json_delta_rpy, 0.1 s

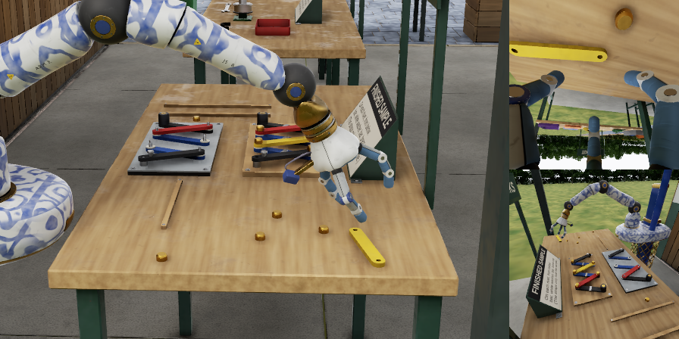R 773 -2 933, 51 12 -85, 15 96 23, 88, tips 0 -52 147, 45 26 146, -45 26 147. Base. Camera 637 -1426 1491, -4 94 -34, 100 4 0

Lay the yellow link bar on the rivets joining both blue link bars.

{"arm": {"position": {"x": 12.0, "y": -11.2, "z": -3.6}, "rotation": {"roll": 0.8, "pitch": -0.3, "yaw": -0.5}}}
